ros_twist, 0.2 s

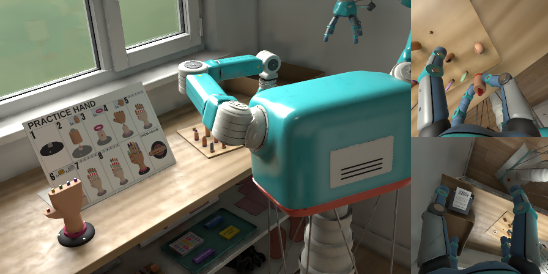R 438 -324 328, 0 0 -100, 0 100 0, 126, tips 0 -73 123, 72 0 123, 0 72 123, -72 0 123. L 423 -10 76, 1 1 -100, 36 -93 0, 14, tips 0 14 122, 76 0 121, 0 -14 122, -77 0 121. Base. Camera -935 692 797, 84 -28 -46, -35 -93 -7

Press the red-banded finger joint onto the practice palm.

right_twist: {linear: {x: 0.000, y: 0.000, z: 0.000}, angular: {x: 0.00, y: 0.00, z: 0.00}}
right_gripper: {position: 0.126}
right_thumb: {thumb_x: 0.000, thumb_y: 0.000, thumb_z: 0.000}
right_index: {index_x: 0.000, index_y: 0.000, index_z: 0.000}
right_middle: {middle_x: 0.000, middle_y: 0.000, middle_z: 0.000}
right_ring: {ring_x: 0.000, ring_y: 0.000, ring_z: 0.000}
left_twist: {linear: {x: -0.068, y: 0.183, z: 0.074}, angular: {x: -0.01, y: 0.00, z: 0.89}}
left_gripper: {position: 0.000}
left_thumb: {thumb_x: 0.000, thumb_y: 0.000, thumb_z: 0.000}
left_index: {index_x: 0.000, index_y: 0.000, index_z: 0.000}
left_middle: {middle_x: 0.000, middle_y: 0.000, middle_z: 0.000}
left_ring: {ring_x: 0.000, ring_y: 0.000, ring_z: 0.000}
cmd_vel: {linear: {x: 0.000, y: 0.000}, angular: {z: 0.00}}
